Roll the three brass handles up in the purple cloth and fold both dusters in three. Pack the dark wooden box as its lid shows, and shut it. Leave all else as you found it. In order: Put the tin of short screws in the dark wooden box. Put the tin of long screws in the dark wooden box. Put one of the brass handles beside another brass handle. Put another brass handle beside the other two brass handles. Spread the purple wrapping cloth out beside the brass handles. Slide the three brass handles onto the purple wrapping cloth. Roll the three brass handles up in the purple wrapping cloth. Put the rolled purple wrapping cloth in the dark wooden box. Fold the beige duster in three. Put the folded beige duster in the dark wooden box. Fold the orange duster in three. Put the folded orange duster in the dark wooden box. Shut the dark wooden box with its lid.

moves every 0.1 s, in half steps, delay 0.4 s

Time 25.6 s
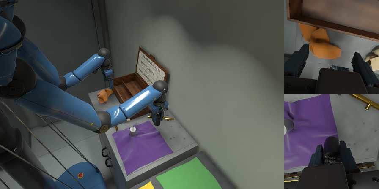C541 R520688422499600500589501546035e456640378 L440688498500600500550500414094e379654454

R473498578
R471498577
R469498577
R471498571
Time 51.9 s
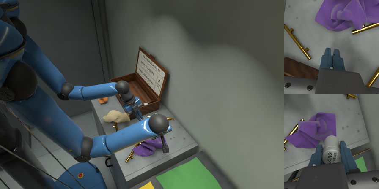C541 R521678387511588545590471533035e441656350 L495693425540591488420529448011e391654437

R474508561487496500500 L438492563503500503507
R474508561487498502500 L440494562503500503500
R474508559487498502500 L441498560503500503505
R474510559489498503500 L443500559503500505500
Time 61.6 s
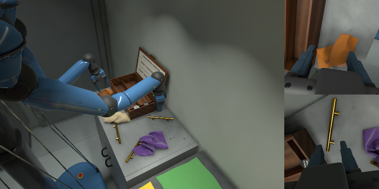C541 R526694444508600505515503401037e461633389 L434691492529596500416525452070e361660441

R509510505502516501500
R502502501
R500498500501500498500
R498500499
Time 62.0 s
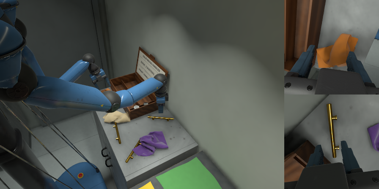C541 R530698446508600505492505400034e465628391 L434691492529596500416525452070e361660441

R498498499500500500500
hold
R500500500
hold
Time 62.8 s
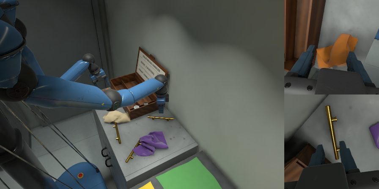C541 R530699446509600505490505401034e465628391 L434691492528596500416525452070e361660441

R500522500e498530499 L500498500e507526506
R500530500e498536499 Le510532509
R500530500e500534500 L500498500e510532509
R500530500e500532500 Le510532509
R500526500e500528500 L500500500e510526509
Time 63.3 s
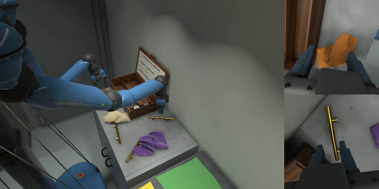C541 R530702446509600505490505401034e465631391 L434691492529596500416525452070e362663442

R500518500e500520500 Le507520506
R500510500e500510500
hold
hold
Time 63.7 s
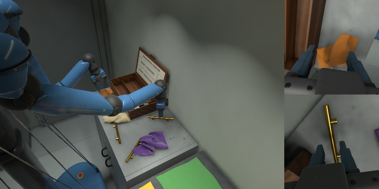C541 R530709446509600505490505401034e465638391 L434691492529596500416525452070e364670444

R498502499
R501522498
R502540499
R502536499
R501522498
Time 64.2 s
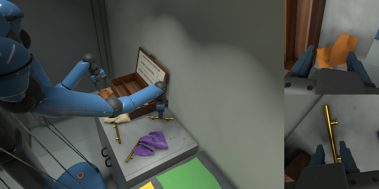C541 R530710446509600505490506401034e465639391 L434691492529596500416525452070e364671444

R501510498
hold
hold
R498500499500500500466
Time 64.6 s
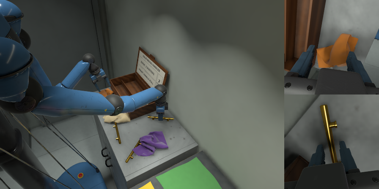C541 R530717446508600504490505401034e467636393 L434691492528596500416525452070e364671444

hold
hold
hold
hold
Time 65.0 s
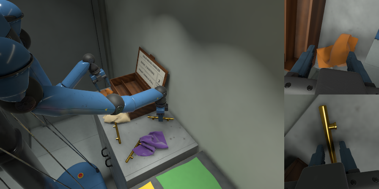C541 R530718446509600505490505401034e467636393 L434691492529596500416525452070e364671444

hold
hold
hold
hold
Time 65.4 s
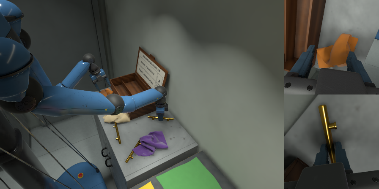C541 R530718446508600505490505401013e467636393 L434691492528596500416525452070e364671444

hold
R496468493500492500500
R492438485500482500500
R487436482500480500500
R481450480500480500500
R477466479500474500500
R475480478500470500500 L498500499
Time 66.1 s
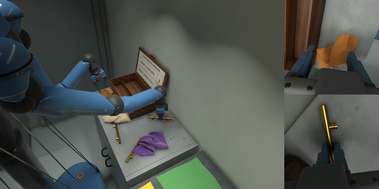C541 R530713445508600505494505400013e464641390 L434691492528596500416525452070e364671444

R470488475500470500500
R464490473500470500500
R461490470499470502500
R459492469499468502500
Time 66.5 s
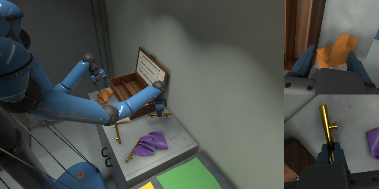C541 R525704440507599507513506401013e459649384 L434691492529596500416525452070e364671444

R457494469500468500500
R457494469500470500500
R456494471498470499500
R456496471498470499500
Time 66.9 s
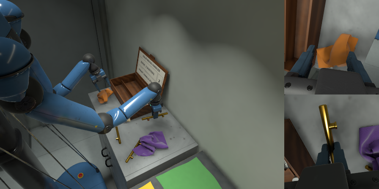C541 R517702434505600508536506407013e452656378 L434691492528596500416525452070e364671444

R458498473499470502500
R459498476499470502500
R461498478500470500500
R462500479500470500500
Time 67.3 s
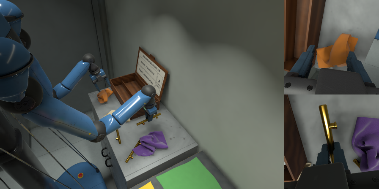C541 R506701427504600509560505420013e444662372 L434691492528596500416525452070e364671444

R464502481500470500500
R465504484500472500500
R465506484499472502500
R465506486499472502500
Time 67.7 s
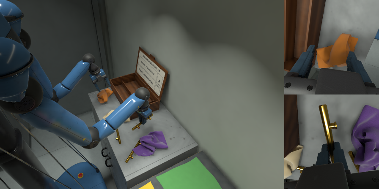C541 R499701422501600510575506434013e438665367 L434691492528596500416525452070e364671444

R465506486500472500500
R465508486500472500500
R462508487500472500500
R462508487500472500500
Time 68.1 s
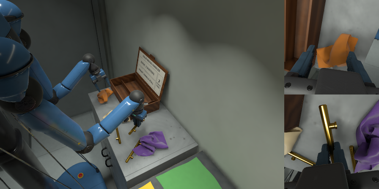C541 R491702418499600510588506452013e433668363 L434691492528596500416525452070e364671444

R462508487500472500500
R462510487500470500500
R462510489500470500500
R460508488499472502500
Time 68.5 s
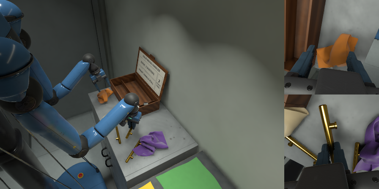C541 R483704416497600509596506473013e427669359 L434691492528596500416525452070e364671444

R456508485499474502500
R456508487500474500500
R453508490500476500500
R450510492500476500500
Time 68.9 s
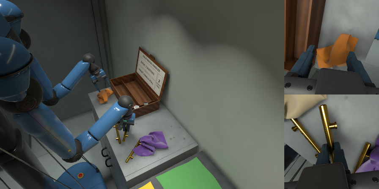C541 R474707413495600508600506495013e421671354 L434691492528596500416525452070e364671444

R448510493500476500500
R452508494500476500500
R470504495
R490502497499496502500
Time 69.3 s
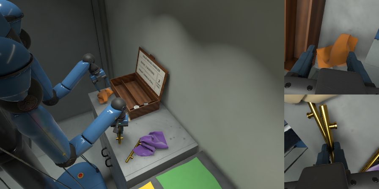C541 R464709410493600507599506514013e415671349 L434691492528596500416525452070e364671444

hold
hold
R504508507
R504516514
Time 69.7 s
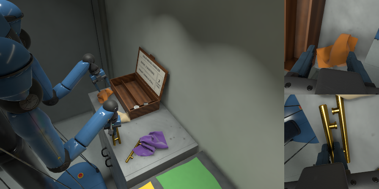C541 R456711409492600506596506528013e412672345 L434691492529596500416525452070e364671444

R504520509
R501520502
R500516500
R499512498501500498514
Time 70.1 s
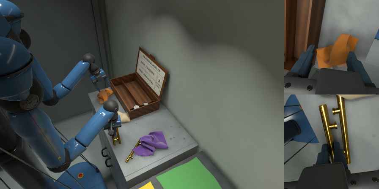C541 R456713410492600505596507528013e413672346 L434691492528596500416525452070e364671444

R501506498501500498506
hold
hold
hold
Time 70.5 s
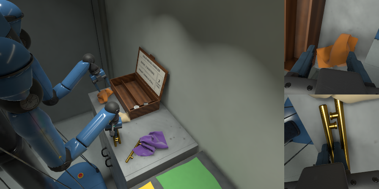C541 R457717411492600505596506528013e413672346 L434691492528596500416525452070e364671444

hold
hold
hold
R503464497
